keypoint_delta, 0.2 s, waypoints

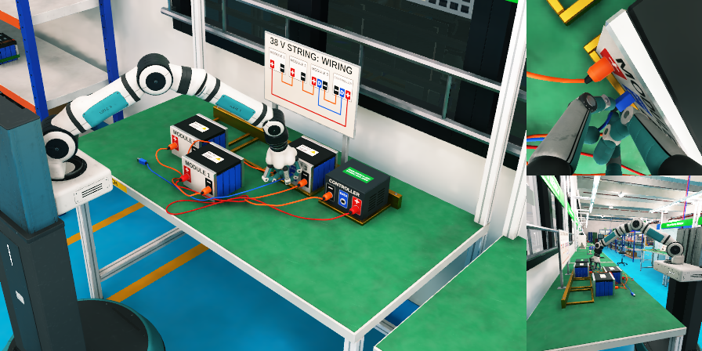R 85 1344 2052, 19 96 20, 72 1 -69, 10, tips 0 -10 145, -20 6 93, 9 14 144, -8 9 143, -26 -8 108. Base. Camera 1394, 0 54 84, 100 -1 0

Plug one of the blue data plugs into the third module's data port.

R499500498506500492492500506t500506497i500500500m499496498r505495497l500500500
